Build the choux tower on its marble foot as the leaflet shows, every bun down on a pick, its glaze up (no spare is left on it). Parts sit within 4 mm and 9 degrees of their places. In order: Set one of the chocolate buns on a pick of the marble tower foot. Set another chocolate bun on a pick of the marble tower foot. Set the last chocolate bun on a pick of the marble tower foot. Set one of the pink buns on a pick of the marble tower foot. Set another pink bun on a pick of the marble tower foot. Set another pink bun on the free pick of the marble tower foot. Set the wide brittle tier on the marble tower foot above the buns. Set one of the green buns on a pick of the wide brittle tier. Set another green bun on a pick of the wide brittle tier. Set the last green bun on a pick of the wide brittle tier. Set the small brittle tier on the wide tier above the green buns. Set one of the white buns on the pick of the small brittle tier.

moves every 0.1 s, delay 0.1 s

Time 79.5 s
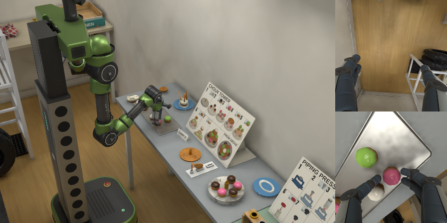C534 R486853754500600500473500404042t500470645i512529646m488529646e421826682 L327847912500600500413500451126t500575645i512426647m488426647e359807837

hold
Rt500503500i500497500m500497500
Rt500504500i500496500m500496500
hold
Rt500501500i500496500m500496500
Rt500501500i500499500m500499500
Rt500503500m500499500
R500497499i500499500m500499500
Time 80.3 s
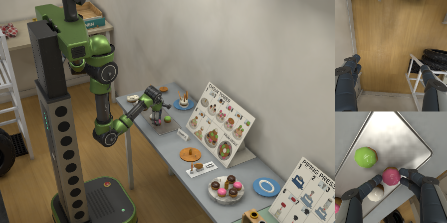C534 R486853754500600500473500404037t500472645i512526646m488526646e421826682 L327847912500600500413500451126t500575645i512426647m488426647e359807837

R500488499m500498500
R501478497t500503499i500497499
R508475486500501500500t500503499m500497499
R517479472500502500500
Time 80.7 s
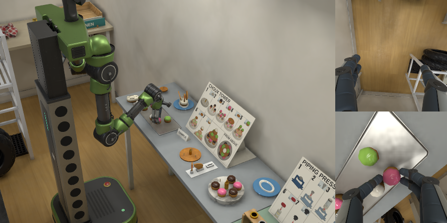C534 R487847753500600500473500404036t500473645i512526646m488526647e422826684 L327847912500600500413500451126t500575645i512426647m488426647e359807837

R525484458500503500500
R529486450500503500500
R531488447500504500500
R532489446500504500500
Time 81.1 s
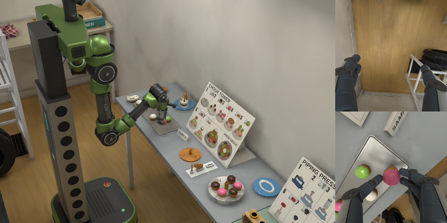C534 R496842737500600501469501405035t500473645i512525646m488525646e423826685 L327847912500600500413500451126t500575645i512426647m488426647e359807837

R533490446500504500500
R533489446499504500500
R533490446499504500500
R533489445499504500500
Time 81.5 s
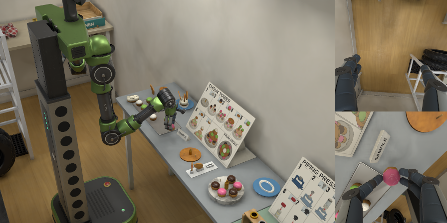C534 R509838719500600501464501407035t500474645i512525646m488525646e429826687 L327847912500600500413500451126t500575645i512426647m488426647e359807837

R533490445499503500500
R532490445499503500500
R532490446499504500500
R532490446500504500500
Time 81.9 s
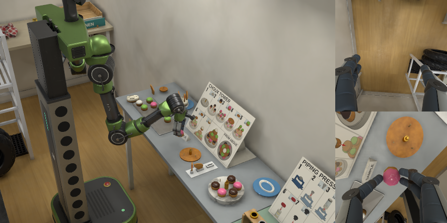C534 R521835699500600500460500408035t500474645i512525646m488525646e441825685 L327847912500600500413500451126t500575645i512426647m488426647e359807838

R533490446500504499500
R532491445500504499500
R532491445499504500500
R532492445499504500500
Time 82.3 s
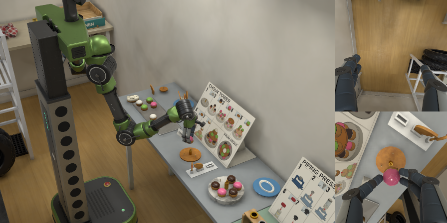C534 R533832680500600501456501410034t500474645i512525646m488525646e453821679 L327847912500600500413500451126t500575645i512426647m488426647e359807838

R533493445499504500500
R532494445
R531496445500503500500
R531498444500503499500
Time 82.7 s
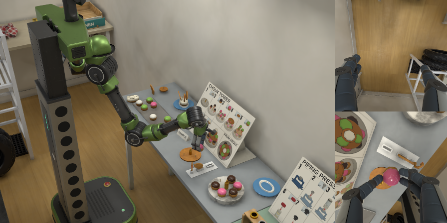C534 R545830661499600501452500412034t500474645i512525646m488525646e465815671 L327847912500600500413500451126t500575645i512426647m488426647e359807838

R530501444
R530503444499502499500
R530505444499502500500
R529507446499503500500
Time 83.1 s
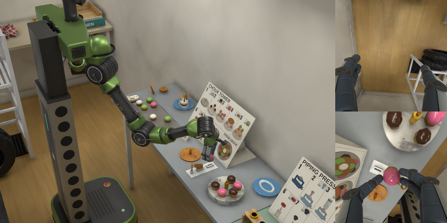C534 R556831641499600501450500414034t500474645i512525646m488525646e475807661 L327847912500600500413500451126t500575645i512426647m488426647e359807838

R524508454
R518507465500502499500
R510504480i500498500
hold
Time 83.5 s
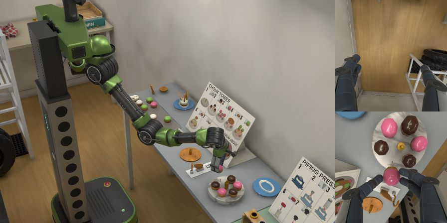C534 R563833628499600501447500415034t500474645i512525646m488525646e482799653 L327847912500600500413500451126t500575645i512426647m488426647e359807838

R500499498499500499500
hold
hold
hold
